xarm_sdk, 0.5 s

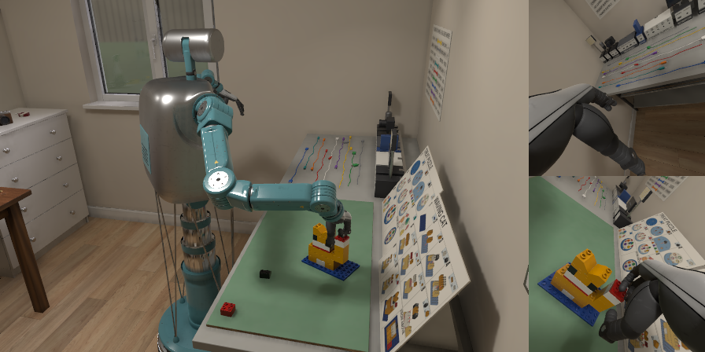R 268 -629 131, 1 0 -100, 92 39 1, 23, tips 17 20 106, 17 72 106, 6 44 74. L 349 447 276, 0 0 -100, -100 0 0, 96, tips 15 12 123, 21 -106 124, 4 -106 125. Base. Camera -342 -1475 781, 38 84 -39, 91 -42 -3
right.set_servo_cartesian([268.5, -628.5, 131.2, 179.5, 0.0, 113.2])
right.set_gripper_position(204)
right.move_thumb(16.6, 19.9, 106.1)
right.move_index(16.8, 72.3, 105.9)
right.move_middle(6.3, 43.6, 73.9)
left.set_servo_cartesian([349.1, 447.2, 275.6, 180.0, -0.1, -90.0])
left.set_gripper_position(850)
left.move_thumb(15.1, 12.0, 123.1)
left.move_index(21.2, -105.6, 124.2)
left.move_middle(4.1, -106.2, 125.3)
base.move(0.0, 0.0, 0.0)

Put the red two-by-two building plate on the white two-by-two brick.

right.set_servo_cartesian([266.7, -629.5, 144.5, 180.7, -0.3, 113.0])
right.set_gripper_position(217)
right.move_thumb(16.6, 19.8, 106.1)
right.move_index(15.9, 74.1, 108.7)
right.move_middle(6.3, 43.6, 74.1)
left.set_servo_cartesian([349.6, 446.1, 276.4, 180.0, -0.1, -90.0])
